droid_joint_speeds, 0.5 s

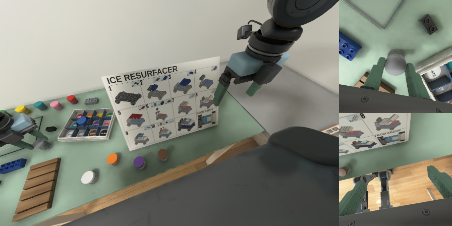R joints 16 131 29 131 126 -72 51, 366 -279 244, 0 0 -100, 0 -100 0, 110. L joints 99 60 -68 90 -102 93 -124, 540 412 52, 0 2 -100, 48 -88 -2, 37. Torso joints 345. Base. Camera 205 -24 477, 57 -20 -80, -33 -95 0

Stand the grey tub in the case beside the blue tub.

[-0.01, 0.00, 0.00, 0.00, 0.00, 0.00, 0.00, 0.00, 0.23, -0.12, 0.02, 0.09, 0.10, 0.26, 0.20, 0.71, 0.001, 0.000, 0.000, 0.000]
